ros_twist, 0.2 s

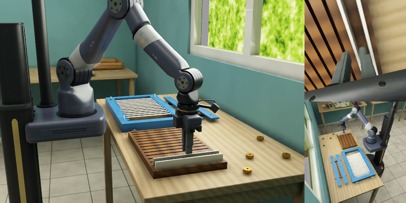R 383 -404 44, 0 0 -100, -1 -100 0, 18. Base. Camera 4 -1312 448, 27 93 -24, 96 -28 0

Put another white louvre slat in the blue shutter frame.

twist: {linear: {x: 0.000, y: -0.002, z: -0.082}, angular: {x: 0.00, y: 0.00, z: 0.00}}
gripper: {position: 0.019}
cmd_vel: {linear: {x: 0.000, y: 0.000}, angular: {z: 0.00}}
